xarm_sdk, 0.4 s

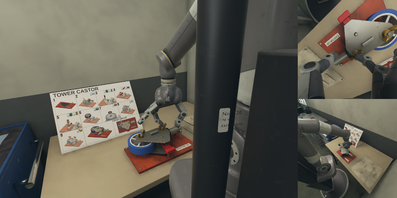R 374 131 115, 3 1 -100, 29 96 2, 48, tips 0 -39 176, 30 124 157, 0 33 176, -30 124 157. Base. Camera -245 256 435, 95 -7 -31, -9 -99 -6
arm.set_servo_cartesian([374.3, 131.1, 115.0, 178.9, 1.2, 163.1])
arm.set_gripper_position(270)
arm.move_thumb(0.0, -38.8, 175.7)
arm.move_index(30.3, 124.0, 157.1)
arm.move_middle(0.0, 32.9, 176.0)
arm.move_ring(-30.3, 124.4, 157.3)
base.move(0.0, 0.0, 0.0)

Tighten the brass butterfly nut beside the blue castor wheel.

arm.set_servo_cartesian([382.7, 140.6, 109.6, 180.0, -0.2, 168.8])
arm.set_gripper_position(262)
arm.move_thumb(0.0, -37.1, 176.0)
arm.move_index(30.3, 124.9, 157.1)
arm.move_middle(0.0, 35.5, 178.4)
arm.move_ring(-30.3, 125.1, 156.4)
base.move(-1.0, 0.0, 0.2)
